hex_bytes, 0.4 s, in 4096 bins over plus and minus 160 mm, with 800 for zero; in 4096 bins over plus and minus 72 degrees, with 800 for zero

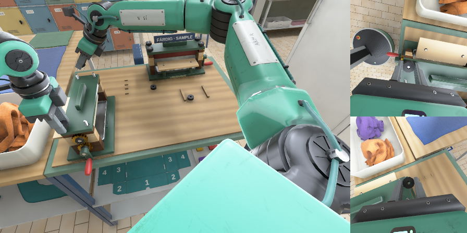R -350 335 581, -64 77 1, 1 -1 100, 28. L -315 368 308, -1 100 0, -22 -1 98, 29. Base. Head -44 47. Camera 534, 0 74 68, 100 0 0

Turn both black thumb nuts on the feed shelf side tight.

8736F08808B4808721FFC8057FF803800800800FFF800800800800800
